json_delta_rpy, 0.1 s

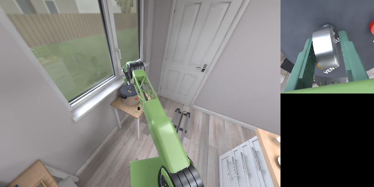R 1123 202 262, 0 0 -100, 38 -92 0, 36. Base. Head -8 41. Camera 24 183 1048, 75 -10 -66, -14 -99 0

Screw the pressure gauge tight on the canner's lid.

{"arm": {"grip": 0.02}}
